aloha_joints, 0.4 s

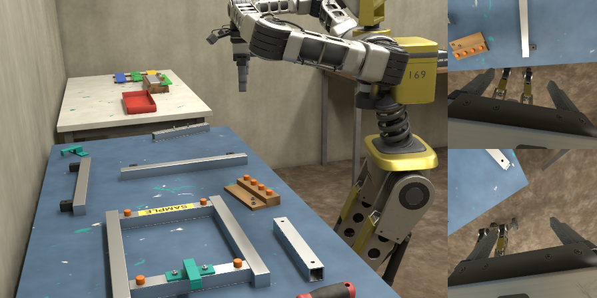R joints -25 116 29 99 113 -87 20, 403 -405 228, 0 0 -100, 0 -100 0, 110. L joints 105 16 -83 93 -75 100 -101, 403 12 252, 0 0 -100, 0 -100 0, 110. Torso joints 421. Base. Camera 364 1498 533, 7 -95 -31, -100 -5 -5
[1.836, 0.280, -1.447, 1.618, -1.302, 1.751, -1.763, 1.00, -0.445, 2.019, 0.501, 1.721, 1.971, -1.523, 0.349, 1.00, 0.421, 0.000, 0.000, 0.000]

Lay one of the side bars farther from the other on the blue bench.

[1.836, 0.283, -1.446, 1.623, -1.302, 1.750, -1.761, 1.00, -0.447, 2.022, 0.502, 1.721, 1.972, -1.523, 0.351, 1.00, 0.421, 0.046, -0.004, -0.165]
